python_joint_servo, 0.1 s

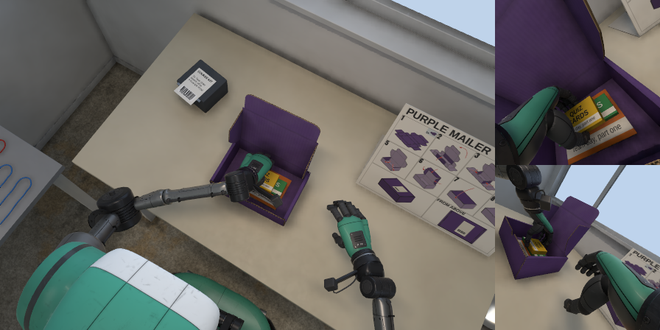R joints -10 73 5 120 102 -24 -30, 483 -238 109, 34 37 -86, 70 51 50, 64, tips 15 7 124, 21 86 126, 4 86 125, -12 86 122, -27 89 109. L joints 50 17 -55 101 13 -89 54, 532 -1 42, 3 0 -100, -100 3 -3, 53, tips 15 -13 124, 21 -80 125, 5 -81 125, -12 -81 122, -27 -77 109. Torso joints 241. Base. Camera 161 -154 1197, 31 17 -93, 45 -89 -1
right.servo_j([-0.176, 1.270, 0.089, 2.097, 1.775, -0.426, -0.527])
right.gripper.move(0.064)
right.move_thumb(0.015, 0.007, 0.124)
right.move_index(0.021, 0.086, 0.126)
right.move_middle(0.004, 0.086, 0.125)
right.move_ring(-0.012, 0.086, 0.122)
right.move_little(-0.027, 0.089, 0.109)
left.servo_j([0.870, 0.296, -0.954, 1.767, 0.236, -1.546, 0.943])
left.gripper.move(0.053)
left.move_thumb(0.015, -0.013, 0.124)
left.move_index(0.021, -0.080, 0.125)
left.move_middle(0.005, -0.081, 0.125)
left.move_ring(-0.012, -0.081, 0.122)
left.move_little(-0.027, -0.077, 0.109)
torso.move(0.241)
base.move(0.000, 0.000, 0.000)

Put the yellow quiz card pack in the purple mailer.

right.servo_j([-0.174, 1.270, 0.087, 2.096, 1.775, -0.426, -0.527])
right.gripper.move(0.052)
right.move_thumb(0.015, 0.016, 0.124)
right.move_index(0.021, 0.079, 0.126)
right.move_middle(0.004, 0.078, 0.125)
right.move_ring(-0.012, 0.078, 0.122)
right.move_little(-0.027, 0.080, 0.109)
left.servo_j([0.869, 0.297, -0.956, 1.766, 0.234, -1.543, 0.944])
left.gripper.move(0.039)
left.move_thumb(0.015, -0.017, 0.124)
left.move_index(0.021, -0.077, 0.125)
left.move_middle(0.005, -0.079, 0.125)
left.move_ring(-0.012, -0.079, 0.122)
